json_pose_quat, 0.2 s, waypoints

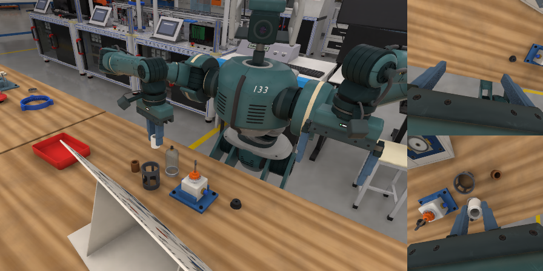R 382 -138 145, 1 0 -100, -16 -99 0, 25. L 347 318 244, 0 0 -100, 0 -100 0, 110. Base. Camera 852 328 560, -72 -46 -52, -56 82 6
{"right": {"position": [0.382, -0.138, 0.145], "rotation": [0.002, 0.997, -0.082, 0.003], "gripper": 0.025}, "left": {"position": [0.347, 0.318, 0.244], "rotation": [0.001, -1.000, -0.001, 0.000], "gripper": 0.110}, "base": [0.000, 0.000, 0.000]}

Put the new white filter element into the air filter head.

{"right": {"position": [0.380, -0.086, 0.158], "rotation": [-0.001, 0.997, -0.082, 0.004], "gripper": 0.000}, "left": {"rotation": [0.000, -1.000, -0.001, 0.000]}}
